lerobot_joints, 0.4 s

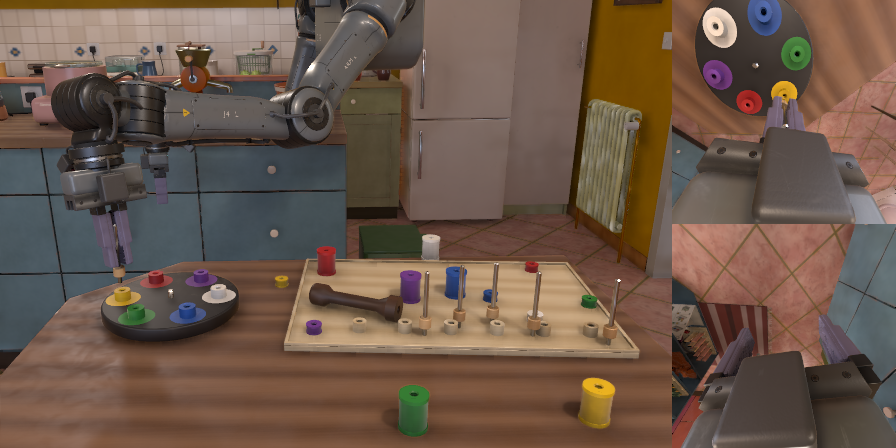R joints 11 0 2 89 0 -100 -2, 497 -261 796, 0 0 -100, 0 -100 0, 94. L joints 40 28 9 58 14 -104 73, 556 604 943, -8 18 -98, 92 39 0, 9. Torso joints 457. Base. Camera 484 1438 1247, -26 -91 -31, -96 28 -1
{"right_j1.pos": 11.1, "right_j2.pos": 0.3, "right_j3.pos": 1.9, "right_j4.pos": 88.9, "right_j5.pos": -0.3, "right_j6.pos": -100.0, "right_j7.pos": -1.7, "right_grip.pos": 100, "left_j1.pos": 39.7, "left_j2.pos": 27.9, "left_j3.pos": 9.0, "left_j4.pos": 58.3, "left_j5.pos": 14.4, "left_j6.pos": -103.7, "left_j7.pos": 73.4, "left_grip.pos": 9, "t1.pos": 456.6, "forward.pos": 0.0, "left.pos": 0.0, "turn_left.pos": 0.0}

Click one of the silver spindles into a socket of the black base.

{"right_j1.pos": 11.1, "right_j2.pos": 0.3, "right_j3.pos": 1.9, "right_j4.pos": 88.9, "right_j5.pos": -0.3, "right_j6.pos": -100.0, "right_j7.pos": -1.7, "right_grip.pos": 100, "left_j1.pos": 39.6, "left_j2.pos": 27.9, "left_j3.pos": 9.1, "left_j4.pos": 58.4, "left_j5.pos": 14.4, "left_j6.pos": -103.7, "left_j7.pos": 73.3, "left_grip.pos": 22, "t1.pos": 456.6, "forward.pos": 0.0, "left.pos": 0.0, "turn_left.pos": 0.0}
